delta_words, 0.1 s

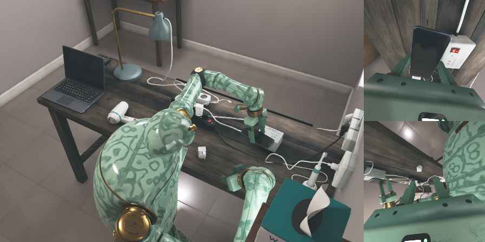R 160 972 714, -31 71 64, -90 0 -44, 44. L 325 1078 1014, 20 97 -16, 69 -2 72, 70. Base. Camera 2029, -1 70 72, 100 2 0

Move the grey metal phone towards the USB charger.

R right 0 tipaway 0 L left 42 down 12 near 41 tipnear 1 cw 1 tipleft 1 close 6 B500500500
